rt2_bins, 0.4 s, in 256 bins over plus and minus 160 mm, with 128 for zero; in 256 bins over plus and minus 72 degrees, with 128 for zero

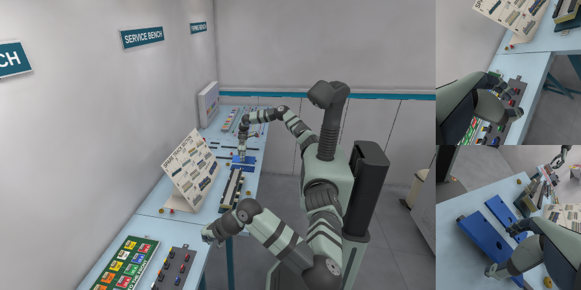R 458 -398 29, 0 0 -100, -1 100 0, 69, tips 13 -2 104, 20 80 106, 5 80 106, -9 34 56. L 428 373 152, 0 0 -100, -90 43 0, 24, tips 13 -21 104, 19 -57 105, 5 -57 105, -8 -34 55. Base. Camera 234 893 842, 26 -84 -48, -96 -26 -6

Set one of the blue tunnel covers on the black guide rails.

0 126 127 120 128 128 127 36 128 128 128 128 128 128 128 128 128 128 128 128 128 128 128 128 128 128 179 128 128 128 128 128 128 128 128 128 128 128 128 128 128 128
